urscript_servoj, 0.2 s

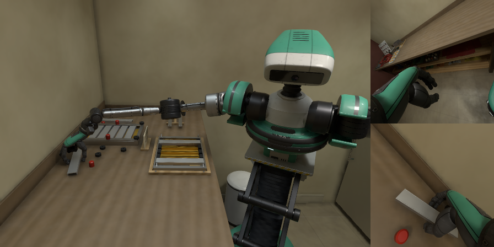R joints 54 72 -28 41 64 -55 7, 476 -782 15, 1 0 -100, 71 -70 0, 47, tips 15 16 124, 24 77 125, 6 78 125, -10 41 66, -22 39 59. L joints 96 115 -60 140 113 -70 0, 327 310 195, -1 0 -100, -88 48 1, 16, tips 15 -31 125, 23 -61 126, 7 -62 126, -10 -40 66, -21 -39 59. Torso joints 212. Base. Camera 1043 69 573, -81 -44 -38, -48 87 3
servoj([0.9436, 1.2495, -0.4847, 0.7119, 1.1092, -0.9556, 0.1289]) # right
rq_move(131) # right
set_thumb([0.015, 0.016, 0.124]) # right
set_index([0.024, 0.077, 0.125]) # right
set_middle([0.006, 0.078, 0.125]) # right
set_ring([-0.010, 0.041, 0.066]) # right
set_little([-0.022, 0.039, 0.059]) # right
servoj([1.6748, 2.0091, -1.0393, 2.4392, 1.9697, -1.2157, -0.0027]) # left
rq_move(214) # left
set_thumb([0.015, -0.031, 0.125]) # left
set_index([0.023, -0.061, 0.126]) # left
set_middle([0.007, -0.062, 0.126]) # left
set_ring([-0.010, -0.040, 0.066]) # left
set_little([-0.021, -0.039, 0.059]) # left
set_torso([0.212])
set_base([0.000, 0.000, 0.0000])

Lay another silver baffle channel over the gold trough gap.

servoj([0.9451, 1.2437, -0.4856, 0.7039, 1.1061, -0.9508, 0.1260]) # right
rq_move(130) # right
set_index([0.024, 0.078, 0.125]) # right
set_little([-0.021, 0.039, 0.059]) # right
servoj([1.6743, 2.0078, -1.0389, 2.4392, 1.9688, -1.2159, -0.0015]) # left
rq_move(213) # left
set_little([-0.021, -0.039, 0.058]) # left
set_base([0.000, 0.000, 0.0005])
